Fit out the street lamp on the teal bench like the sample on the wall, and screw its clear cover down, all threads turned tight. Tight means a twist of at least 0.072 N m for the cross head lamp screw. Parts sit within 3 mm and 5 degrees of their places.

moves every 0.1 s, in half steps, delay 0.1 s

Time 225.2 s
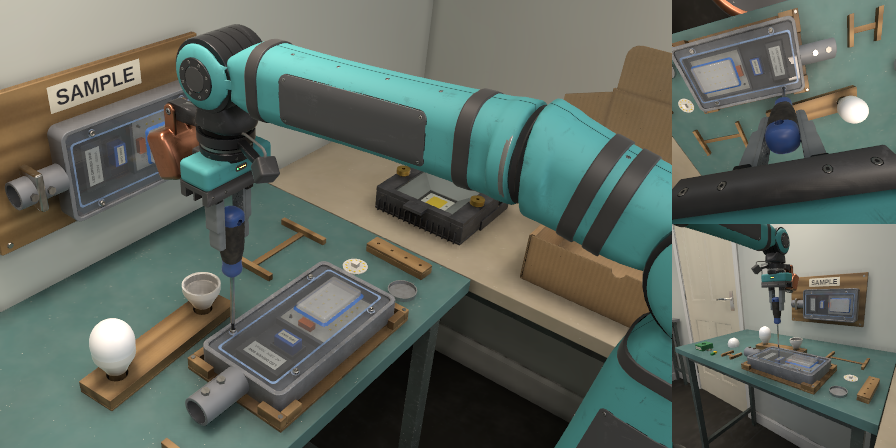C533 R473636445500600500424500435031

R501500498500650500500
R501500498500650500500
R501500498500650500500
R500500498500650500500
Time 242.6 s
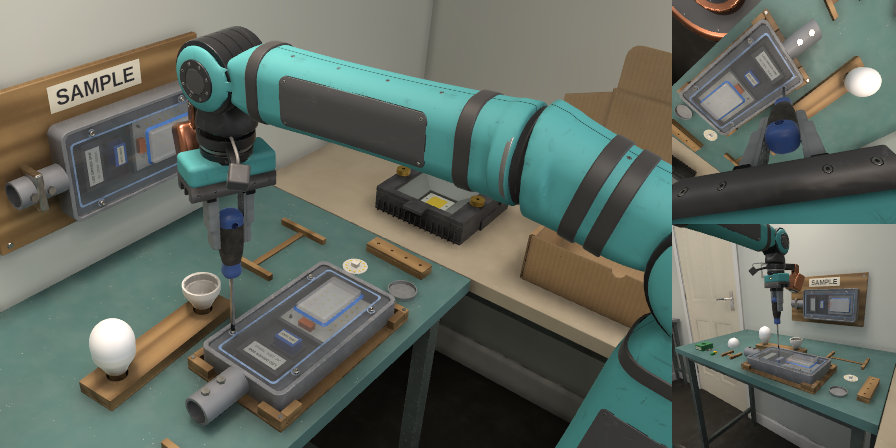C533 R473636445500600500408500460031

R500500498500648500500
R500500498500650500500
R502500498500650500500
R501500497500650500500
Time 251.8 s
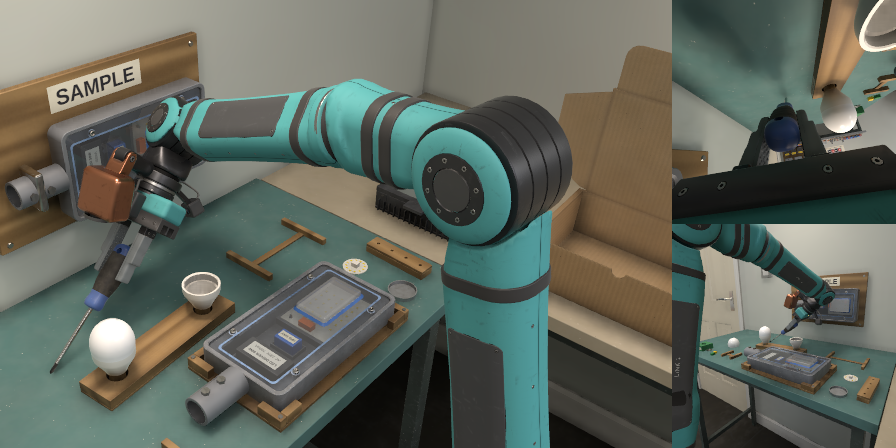C533 R428666460463570439585500447032

R518560524
R517562523
R516562518
R512560516
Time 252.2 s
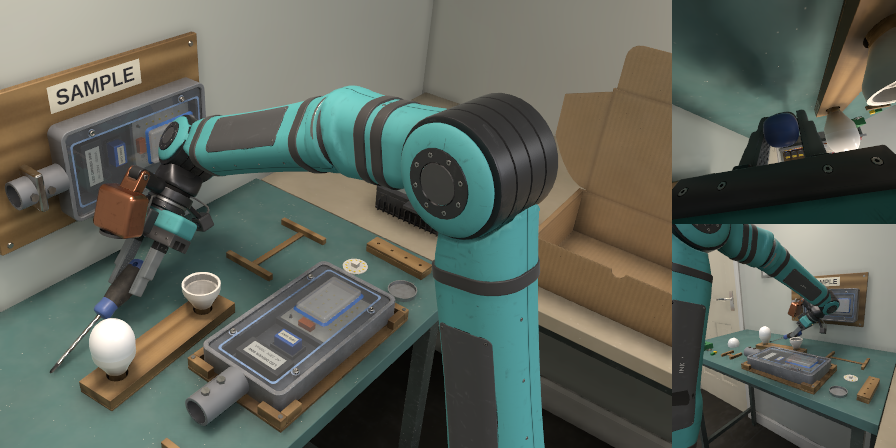C533 R430674464463570440585500447032

R509550511
R506536506
R504518502
R503506501
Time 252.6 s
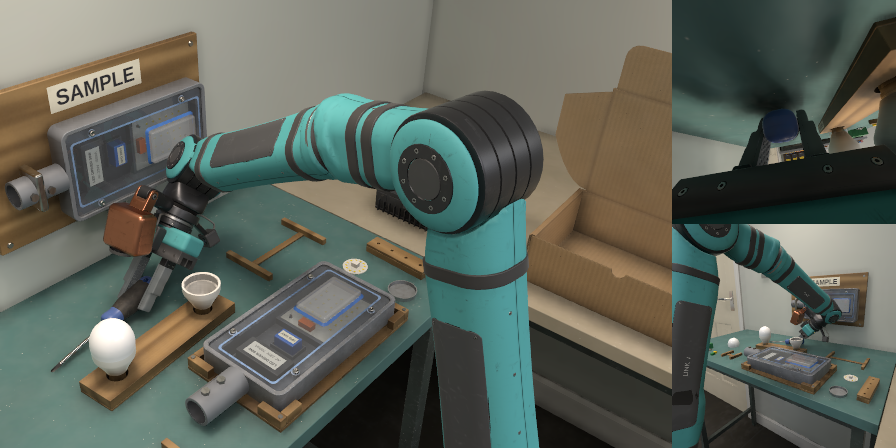C533 R432683466463570440585499447032

hold
hold
hold
R502498499502500499518
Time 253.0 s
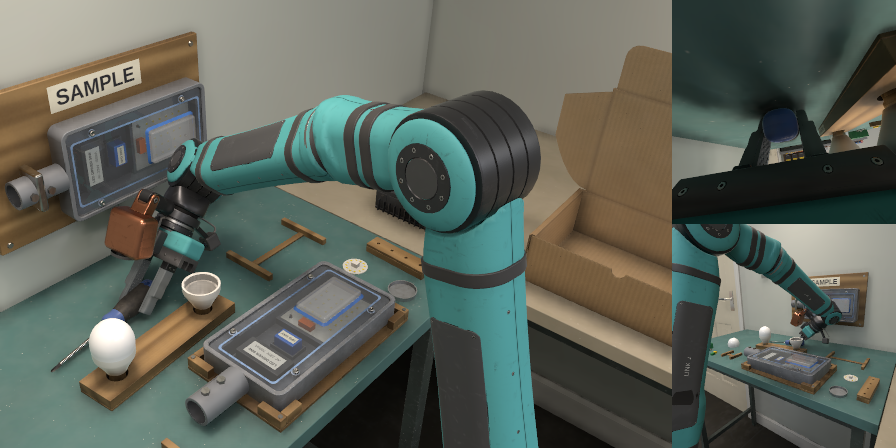C533 R432684466463570440585500447032

hold
hold
hold
hold
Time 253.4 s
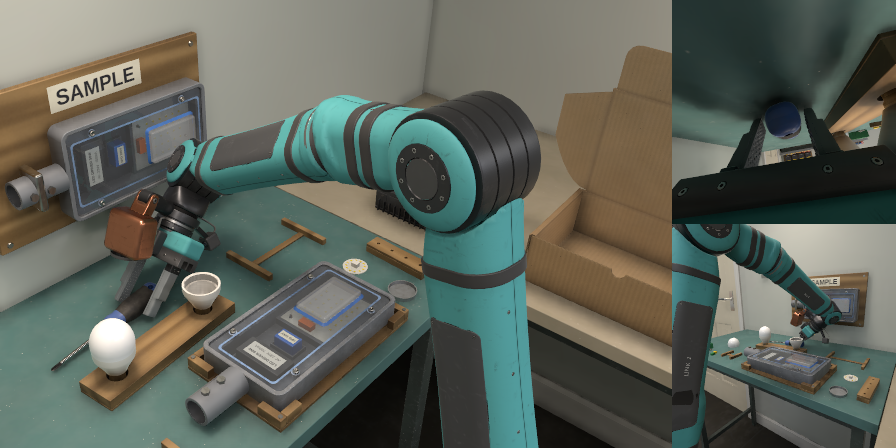C533 R432684466463571440585499447050

hold
R502484499
R502468499
R503438498503500501500
R504412500504500500500
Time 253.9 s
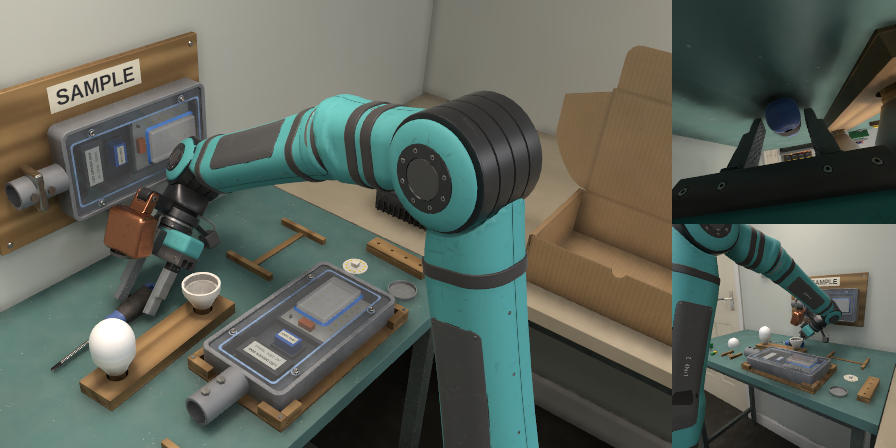C533 R432683466463571440585499447050

R510392496514500492500
R516384495524500485500
R524386492536500478500
R530398491544500472500
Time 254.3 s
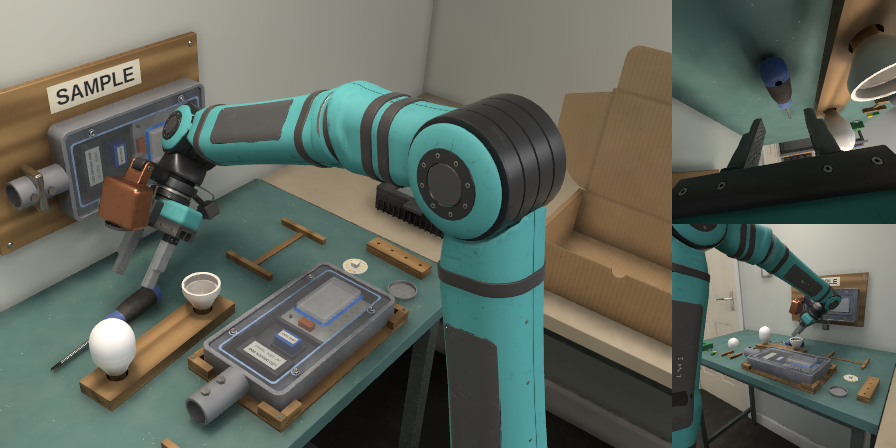C533 R433666466466577446585500447050

R532422492549500469500
R531448493549500469500
R526472496542500476500
R520488497532500483500
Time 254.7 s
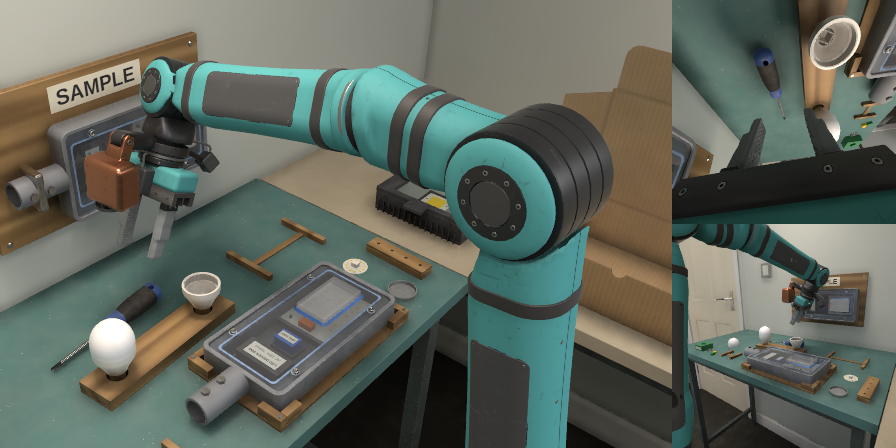C533 R438654464480593468585500447050

hold
R509496499508500495500
hold
R503498501502500499500
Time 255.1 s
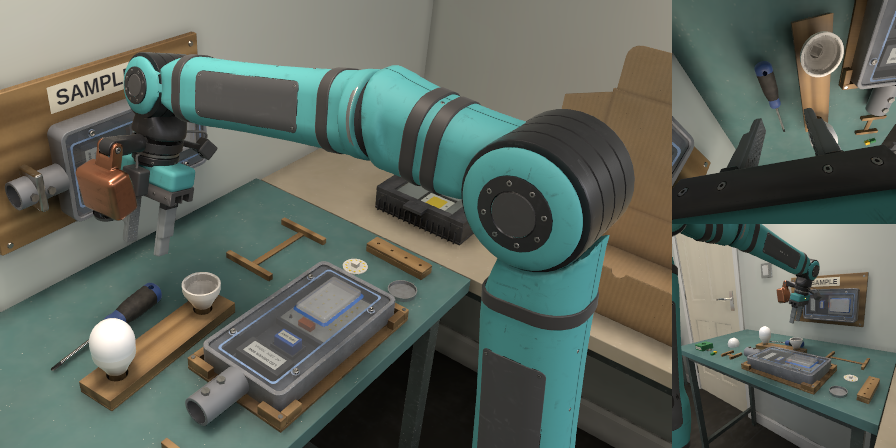C533 R440654464486596478585500447050

R502498499
hold
hold
hold
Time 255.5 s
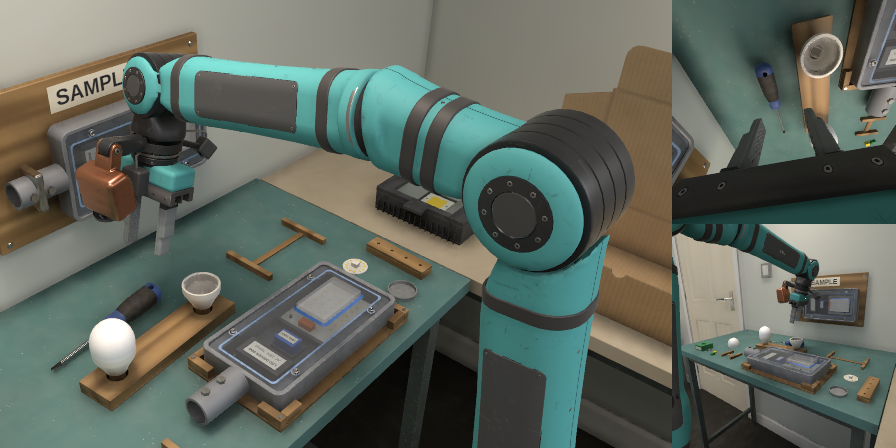C533 R440654464486597478585500447050

hold
hold
hold
hold
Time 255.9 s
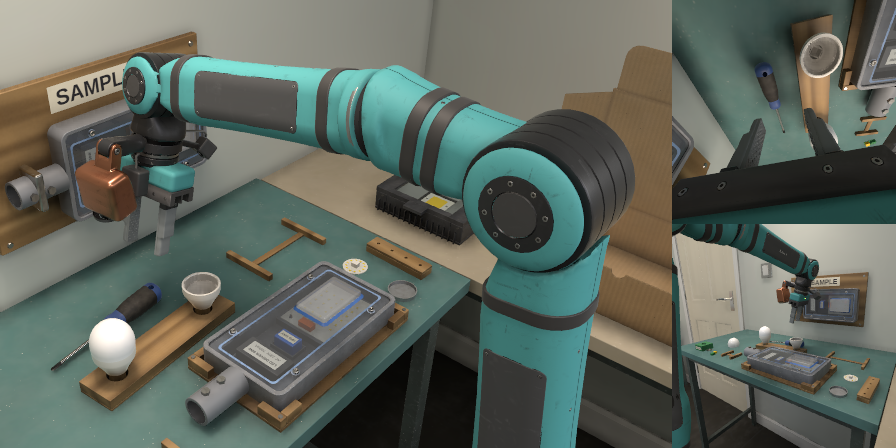C533 R440654464486597478585500447050

hold
hold
hold
hold
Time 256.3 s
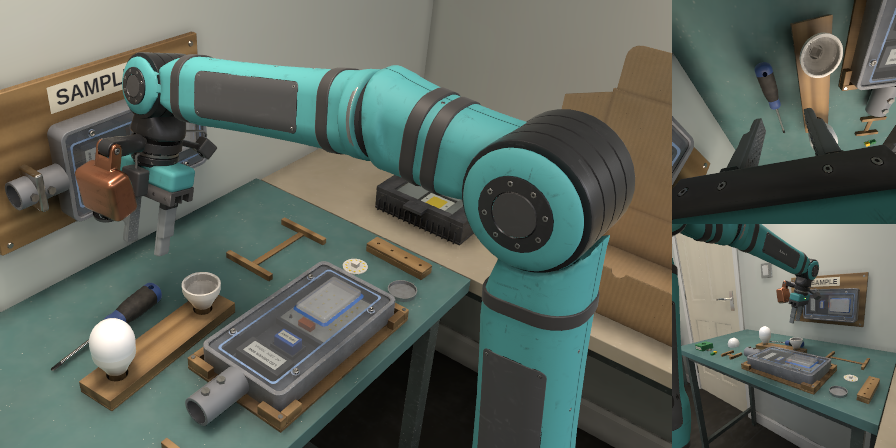C533 R440654464486597478585500447050

done
